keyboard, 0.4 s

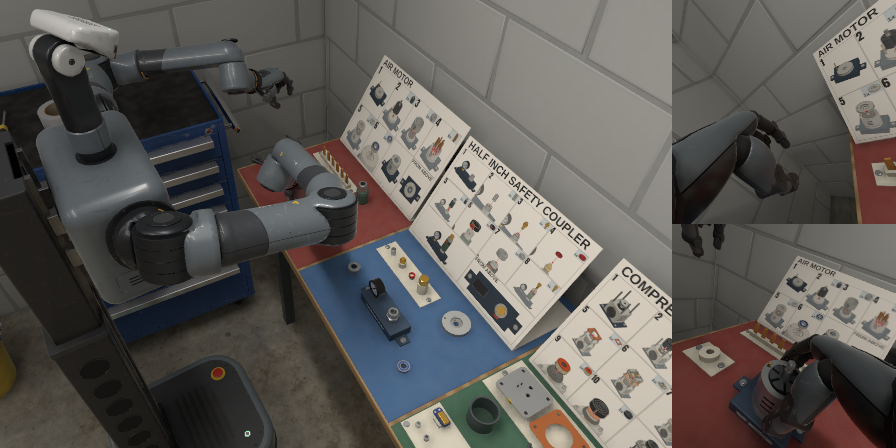R -89 977 1111, -5 94 33, 76 -17 63, 76, tips 17 0 123, 28 93 125, 6 91 125, -13 42 59. L -163 851 1359, 19 93 32, -48 37 -80, 21, tips 17 -23 124, 26 -77 125, 6 -44 75, -13 -40 66. Base. Camera 1861, 0 71 70, 100 0 0

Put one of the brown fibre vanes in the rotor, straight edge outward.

R> z2 thumb 0 2 0 index 0 -2 0 ring 0 -1 4 L> x7 index 0 6 0
